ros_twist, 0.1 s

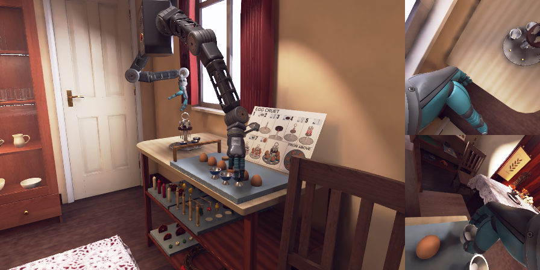R 168 -808 79, -1 -1 -100, -41 -91 1, 42, tips 15 18 124, 24 74 125, 6 75 125, -10 41 59. L 143 242 243, -70 11 -71, -71 5 70, 96, tips 15 12 123, 21 -106 124, 4 -106 125, -13 -107 122. Base. Camera -224 -1690 436, 27 94 -21, 96 -28 -1

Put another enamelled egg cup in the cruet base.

right_twist: {linear: {x: -0.026, y: 0.120, z: 0.123}, angular: {x: 0.03, y: -0.01, z: -0.24}}
right_gripper: {position: 0.027}
right_thumb: {thumb_x: 0.000, thumb_y: 0.000, thumb_z: 0.000}
right_index: {index_x: 0.000, index_y: 0.000, index_z: 0.000}
right_middle: {middle_x: 0.000, middle_y: 0.000, middle_z: 0.000}
right_ring: {ring_x: 0.000, ring_y: 0.000, ring_z: 0.000}
left_twist: {linear: {x: 0.000, y: 0.000, z: 0.000}, angular: {x: 0.00, y: 0.00, z: 0.00}}
left_gripper: {position: 0.096}
left_thumb: {thumb_x: 0.000, thumb_y: 0.000, thumb_z: 0.000}
left_index: {index_x: 0.000, index_y: 0.000, index_z: 0.000}
left_middle: {middle_x: 0.000, middle_y: 0.000, middle_z: 0.000}
left_ring: {ring_x: 0.000, ring_y: 0.000, ring_z: 0.000}
cmd_vel: {linear: {x: 0.000, y: 0.000}, angular: {z: 0.00}}
